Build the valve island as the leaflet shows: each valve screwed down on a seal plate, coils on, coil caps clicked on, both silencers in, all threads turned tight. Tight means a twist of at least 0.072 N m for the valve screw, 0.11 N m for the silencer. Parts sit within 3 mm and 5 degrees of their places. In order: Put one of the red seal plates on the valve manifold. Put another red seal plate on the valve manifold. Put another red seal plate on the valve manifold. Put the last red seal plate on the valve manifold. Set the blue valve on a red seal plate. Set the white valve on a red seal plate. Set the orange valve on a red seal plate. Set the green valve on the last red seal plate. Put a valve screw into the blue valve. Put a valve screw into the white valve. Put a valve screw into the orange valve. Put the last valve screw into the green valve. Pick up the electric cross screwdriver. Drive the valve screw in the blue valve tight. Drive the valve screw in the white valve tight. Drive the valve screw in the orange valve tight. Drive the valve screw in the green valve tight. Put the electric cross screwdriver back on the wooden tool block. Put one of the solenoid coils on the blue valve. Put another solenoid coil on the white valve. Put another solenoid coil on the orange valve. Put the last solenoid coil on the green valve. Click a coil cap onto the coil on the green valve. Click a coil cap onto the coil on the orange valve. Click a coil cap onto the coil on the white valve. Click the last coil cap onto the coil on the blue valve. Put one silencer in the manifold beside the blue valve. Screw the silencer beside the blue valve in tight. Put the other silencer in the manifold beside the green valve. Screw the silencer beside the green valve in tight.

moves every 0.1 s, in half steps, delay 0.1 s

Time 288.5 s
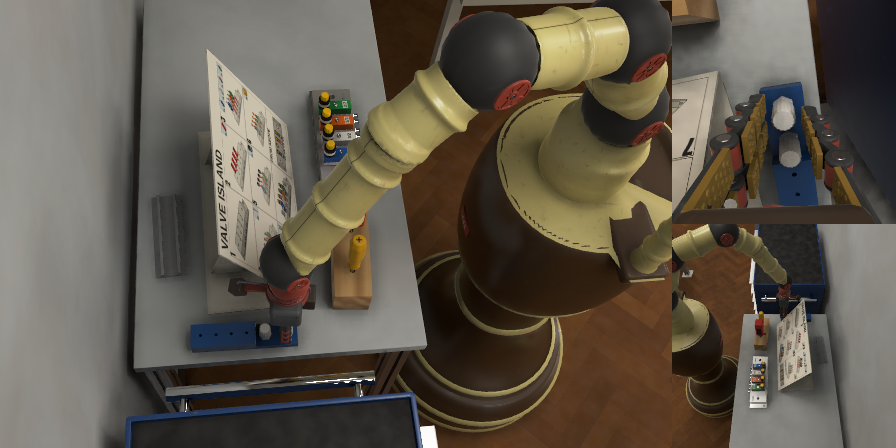C563 R503806351500600500496500400032e560652378

hold
hold
hold
hold
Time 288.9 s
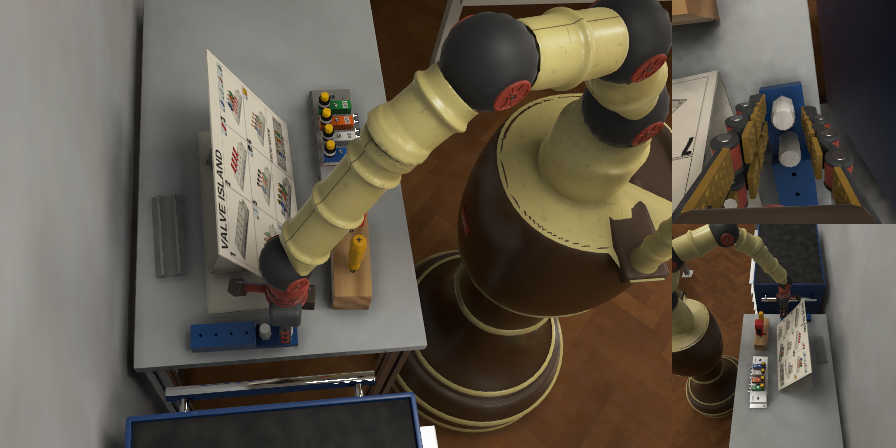C563 R503806351501600500496500400027e560652378

hold
hold
hold
R503498503500500500496
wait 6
R501472502500500500504
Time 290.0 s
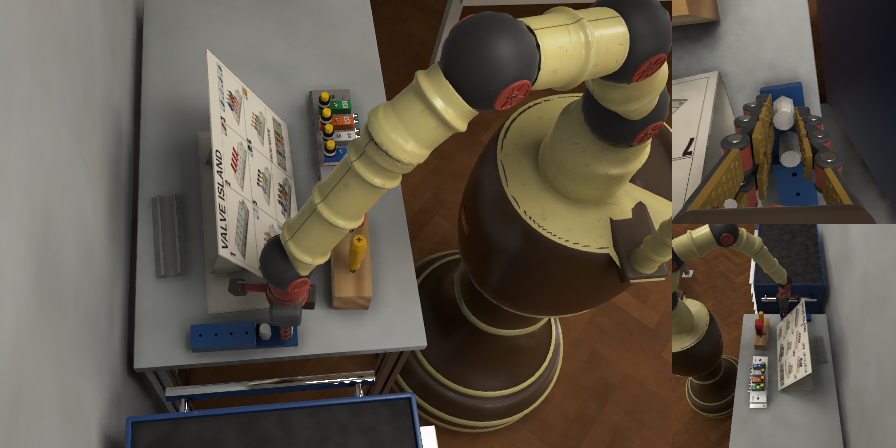C563 R503806351501600500496500400020e560652378

R501444502
R501412502
R504396502500500500500
R503386503
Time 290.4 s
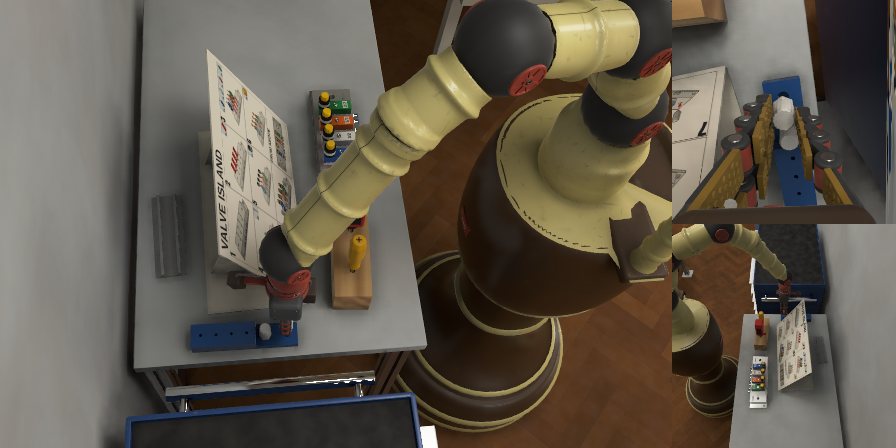C563 R503793351500600500496500400020e567642382

R500390513
R495416548502506499500
R490444583502510499500
R492470607499512498500
